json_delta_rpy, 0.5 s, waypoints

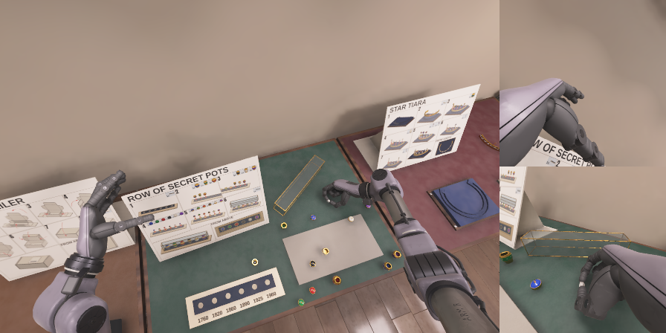R 449 -416 18, -15 52 -84, 96 28 0, 1, tips 15 34 108, 22 55 110, 5 44 68, -12 41 61, -27 39 55. L 482 169 407, 42 -90 -13, -88 -38 -28, 96, tips 15 12 123, 26 -105 124, 5 -106 125, -16 -106 122, -40 -102 103. Base. Head -17 60. Camera 224 -20 877, 47 -15 -87, -30 -96 0

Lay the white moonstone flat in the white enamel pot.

{"right": {"position": {"x": -4.2, "y": -0.8, "z": 17.6}, "rotation": {"roll": -9.3, "pitch": -6.2, "yaw": 7.8}, "grip": 0.00, "thumb": {"thumb_x": 0.8, "thumb_y": 2.5, "thumb_z": -0.8}, "index": {"index_x": 0.0, "index_y": -2.8, "index_z": -1.4}, "middle": {"middle_x": 0.0, "middle_y": 0.0, "middle_z": -0.1}, "ring": {"ring_x": 0.1, "ring_y": 0.0, "ring_z": -0.1}, "little": {"little_x": 0.3, "little_y": -0.2, "little_z": 0.2}}, "left": {"position": {"x": -0.1, "y": -0.1, "z": 0.0}, "thumb": {"thumb_x": -0.1, "thumb_y": 0.0, "thumb_z": 0.0}}}
